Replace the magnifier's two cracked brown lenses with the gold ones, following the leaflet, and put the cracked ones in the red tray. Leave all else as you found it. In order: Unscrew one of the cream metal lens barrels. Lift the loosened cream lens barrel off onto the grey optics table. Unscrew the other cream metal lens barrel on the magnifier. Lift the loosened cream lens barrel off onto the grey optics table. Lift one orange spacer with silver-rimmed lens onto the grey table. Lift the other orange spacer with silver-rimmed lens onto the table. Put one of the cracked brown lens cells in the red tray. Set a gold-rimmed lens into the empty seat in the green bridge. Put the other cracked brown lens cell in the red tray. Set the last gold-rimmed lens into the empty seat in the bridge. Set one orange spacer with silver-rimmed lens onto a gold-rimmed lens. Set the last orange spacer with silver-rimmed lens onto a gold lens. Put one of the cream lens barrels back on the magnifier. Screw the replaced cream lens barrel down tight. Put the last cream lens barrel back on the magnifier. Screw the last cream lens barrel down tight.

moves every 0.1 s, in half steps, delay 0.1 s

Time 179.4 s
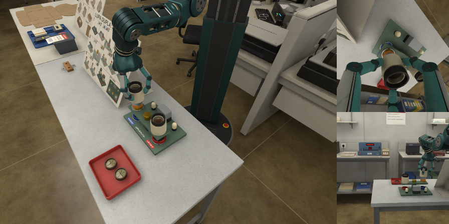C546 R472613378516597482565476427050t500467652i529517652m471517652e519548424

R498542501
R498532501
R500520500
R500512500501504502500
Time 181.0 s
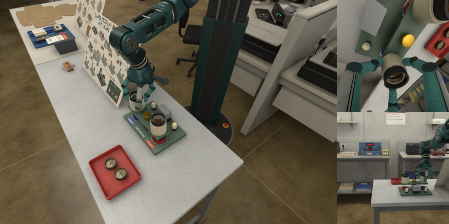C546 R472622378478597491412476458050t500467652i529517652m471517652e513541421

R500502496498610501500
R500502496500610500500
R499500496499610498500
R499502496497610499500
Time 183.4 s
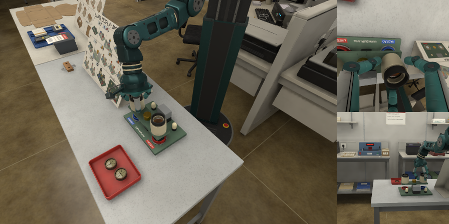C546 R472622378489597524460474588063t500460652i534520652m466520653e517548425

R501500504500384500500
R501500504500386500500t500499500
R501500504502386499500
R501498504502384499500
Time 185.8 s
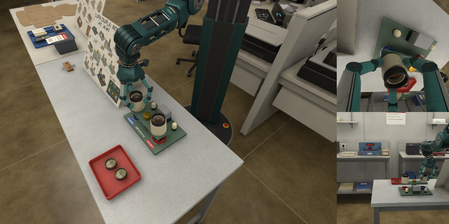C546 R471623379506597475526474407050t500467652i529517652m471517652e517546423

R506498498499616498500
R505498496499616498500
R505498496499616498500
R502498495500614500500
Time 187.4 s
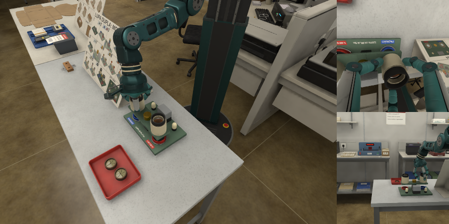C546 R472623378501597526499474597051t500467652i529517652m471517652e517549425

R502500499501504502500i501500500m499500500
Rt500498500i501501500m499501500
hold
hold
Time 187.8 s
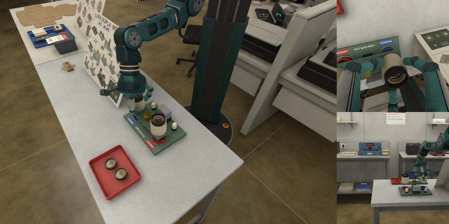C546 R472622378501597526504474597055t500465652i531518652m469518652e518549425

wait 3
R501500502
R501502502
hold
hold
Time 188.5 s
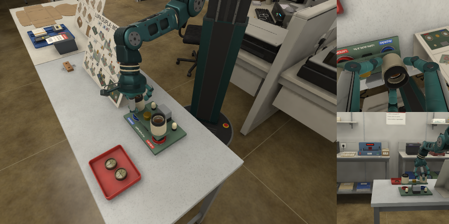C546 R472623378501597526503474597056t500464652i532518652m469518652e518549426

hold
R503500501500452500500t500497500i502501500m498501500
R503500503500404500500
R503498503500386500500i502501500m497502500
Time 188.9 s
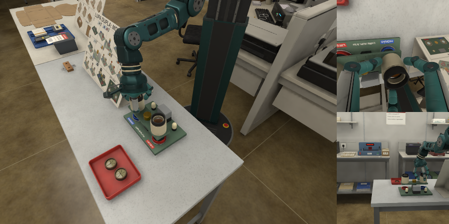C546 R472623378492597525470474592059t500462652i533519652m467519652e517549426

R503498501500384500500t500498500i502501500
R503500503502384499500t500498501m498501500
R503500503502386499500
R501500504500384500500i501501500
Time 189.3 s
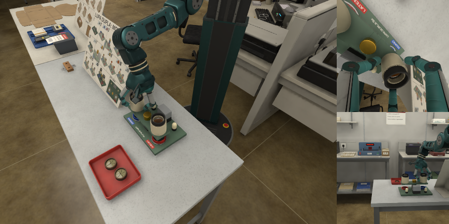C546 R472623378475596510411473536064t500460652i534520652m465520652e516547424

R501500504500384500500
R500500504502386499500
R499500503502386499500
R499500503502386499500
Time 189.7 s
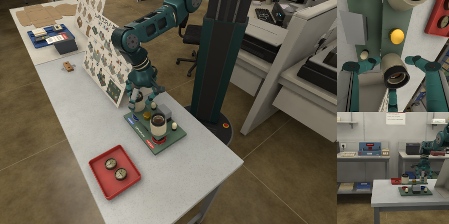C546 R472623379476596488415474455064t500459653i535520652m465520652e515545423

R499498503500386500500
R498498501500384500500
R498500501500384500500
R497500499500386500500
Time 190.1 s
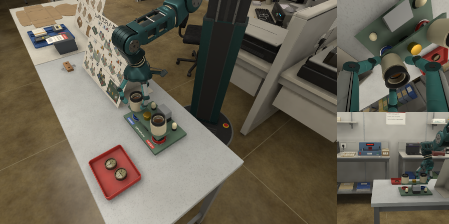C546 R472623379494596474479473406064t500459653i535520652m465520652e516545423

R497500499501386502500t500502500i498499500m502499500
R497500497501384502500t500504499i496497499m505497499
R497500499503392501500t500502500i499499500m502499500
R498500501503432501500t500505500i497498500m504498500
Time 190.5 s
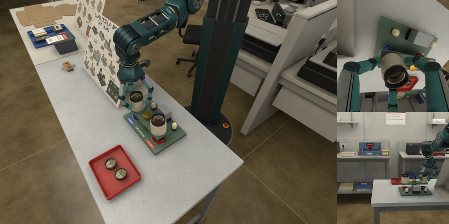C546 R471623379515597479556474422058t500462652i533519652m468518652e517546423

Ri497498501m503498501
R502500499498498501500t500504500
Rt500501500i499500500m501499500
Rt500506498i493496498m508495497
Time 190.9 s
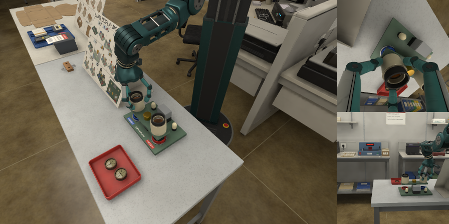C546 R471623379517597481564474428054t500465653i531518653m470518653e518547424

R500502500500500500500t500512496i486492495m515491494
Rt500515495i483490493m519489492
R500500500500508500500
R503500501500548500500
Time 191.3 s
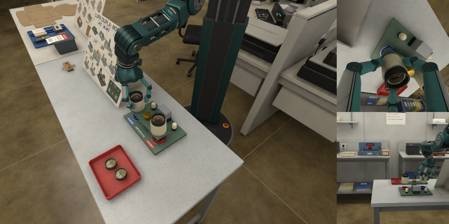C546 R471623379517597480563474427050t500467652i529517652m471517652e517547423

R504498500500592500500
R506500500499612498500t500513496m517490493
R506500500499614498500
R506498498500614500500
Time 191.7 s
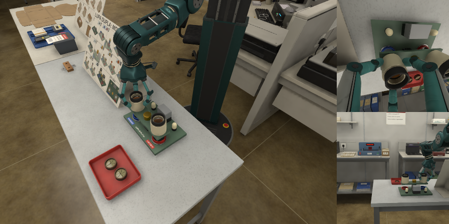C546 R472623379498597474495474404050t500467652i529517652m471517652e516545422

R506500498500616500500
R503500497497616499500
R503498497497614499500
R500500496500614500500
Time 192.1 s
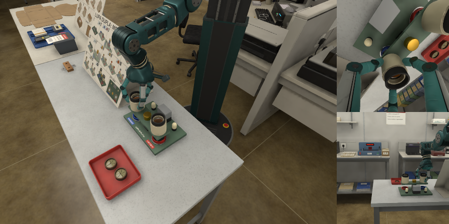C546 R472623379479597484423474442050t500467652i529517652m471517652e515545422

R500500496500616500500
R500498496498616501500
R499500496498616501500
R497500497498616501500
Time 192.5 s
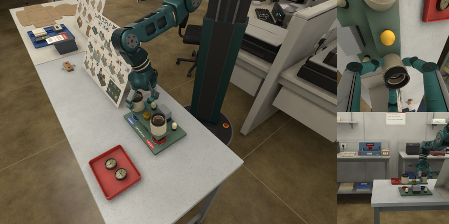C546 R472623378475597506406474521050t500467652i529517652m471517652e515545423

R497500497498614501500
R497500497498614501500
R496500500500616500500t500509497i488493496m513492495
R496500500500616500500t500503499i496498499m504497499
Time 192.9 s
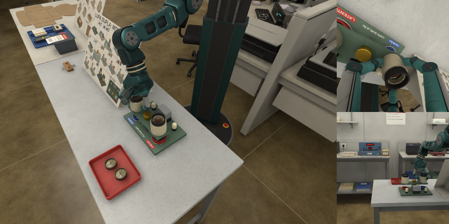C546 R472623378489597523455474586050t500467652i529517652m471517652e516547425

R496500501501606502500t500499500i501500500m499500500
R498500501499566503500t500499500i501501500m499501500
R500500500499524503500t500499500i501501500m499501500
Rt500498500i501501500m499501500
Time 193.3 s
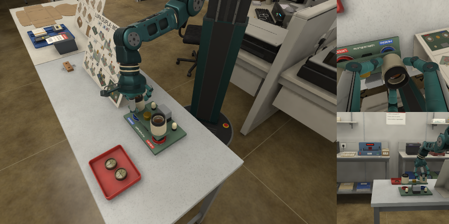C546 R471623378501597525504475597054t500465652i531518652m469518652e518549426

hold
hold
hold
R503500501502452499500t500497500i503502500m497502500
R505500502502404499500t500496500
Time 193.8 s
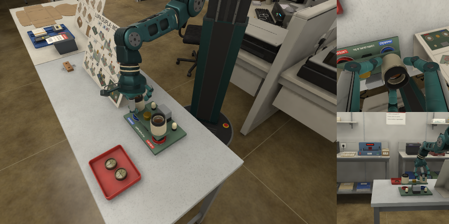C546 R472623378497596526490474596058t500463652i532519652m468519652e517549425

R505498502500386500500m497502500
R503500503499384498500
R503500503499384498500
R501500504500386500500
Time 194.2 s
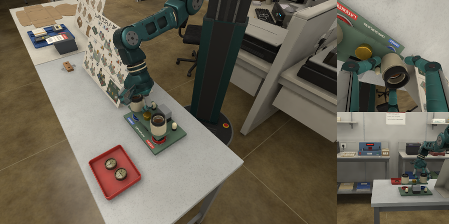C546 R472623378478597515420474555064t500460652i535520652m465520652e516547424

R501500504500386500500
R501498504502384499500
R500498504502384499500
R499500503500386500500
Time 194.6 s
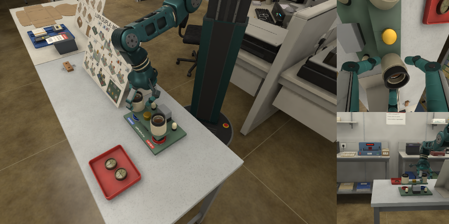C546 R472623379475597493407474474064t500460652i535520652m465520652e515545423

R499500503500386500500
R499500503502384499500
R498500501502384499500
R498500501500386500500
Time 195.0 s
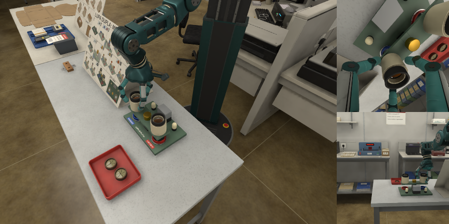C546 R472623379489597476459474412064t500460652i535520652m465520652e515544422

R497500499501386502500
R497500499501386502500t500502500i499499500m502499500
R497498499500384500500i497498500m504498499
R497500499500392500500t500506499i491495498m509495498
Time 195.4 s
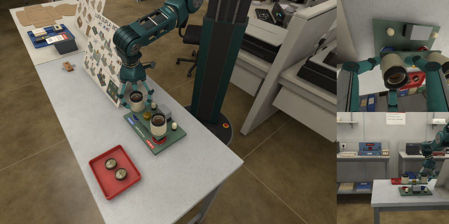C546 R471623379511596476540474412061t500461652i534519652m466519652e517546423

R497500499501434502500t500503500i497498500m503498500
R500500500501476502500t500503501i497498501m503499501
Rt500503501i502501501m498501501
Rt500501499i497498499m503498499
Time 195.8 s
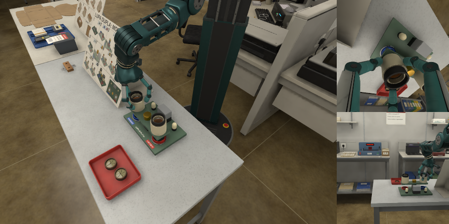C546 R471623379517597481565474428054t500465652i531518653m469518652e517547423

Rt500507497i489494496m511494496
Rt500512496i482490493m519489493
Rt500513496i482490493m519489493
R500500500500508500500
R503500501499548498500
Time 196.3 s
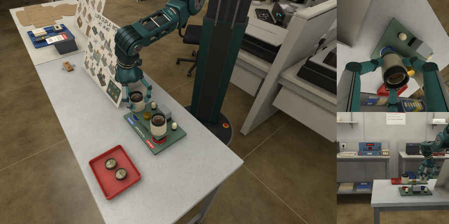C546 R471623379516597481563475427050t500467651i529517651m471517652e517547423

R504500500497592499500
R504500500500612500500
R504500500500616500500
R504500499499616498500
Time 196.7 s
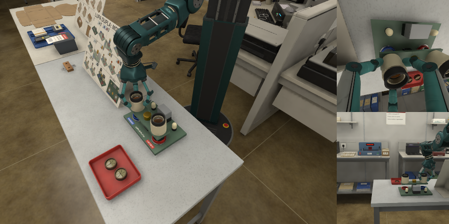C546 R472623379498597474495474404050t500467651i529517651m471517652e516545422

R504500499499616498500
R503500497499614498500
R503500497500614500500
R503500497500614500500
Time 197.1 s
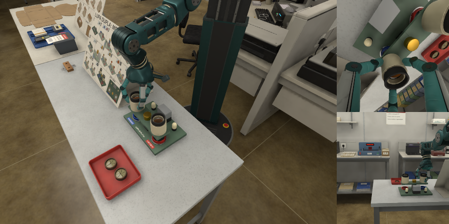C546 R472623379479597485423474441050t500467651i529517651m471517652e515544422

R500500496498616501500
R500500496498616501500
R499500496498616501500
R499500496498616501500
